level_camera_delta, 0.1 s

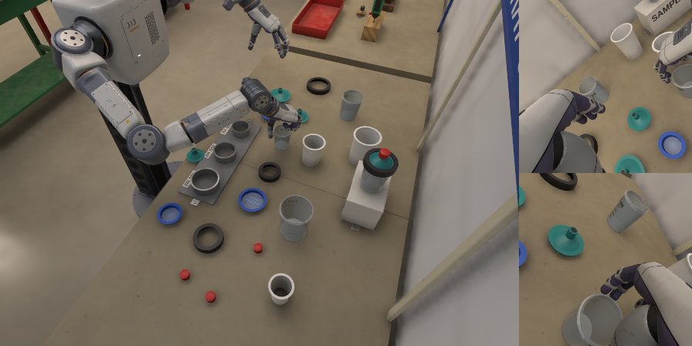R 73 757 790, 0 100 0, 89 0 45, 71, tips 15 4 125, 24 90 125, 6 90 125, -10 40 67, -22 39 60. L 20 582 995, 0 100 0, -92 0 39, 96, tips 15 12 123, 21 -106 124, 4 -106 125, -13 -107 122, -28 -104 102. Base. Camera 1731, 0 78 63, 100 1 0

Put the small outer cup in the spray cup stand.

R501500500500500500491t500503500i500495500m500495500r500500500l500500499 L500500500
